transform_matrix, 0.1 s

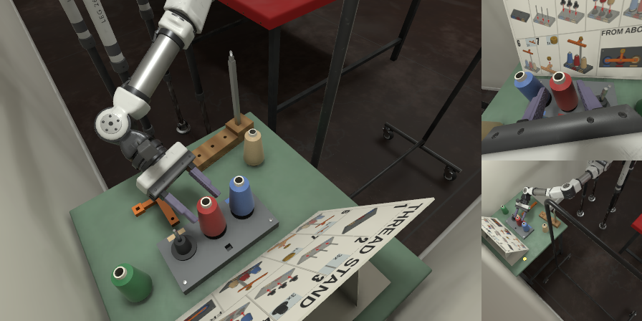R 868 -376 893, 86 12 -49, 14 -99 0, 57. Base. Camera 1135 -504 1379, -46 41 -79, 72 69 -7
matrix: 0.487 0.137 0.863 0.868 0.066 -0.991 0.120 -0.376 0.871 -0.001 -0.491 0.893; gripper: 0.057
base: 0.000 0.000 0.000

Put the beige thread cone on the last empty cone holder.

matrix: 0.484 0.180 0.857 0.843 0.087 -0.984 0.157 -0.360 0.871 -0.001 -0.491 0.912; gripper: 0.072
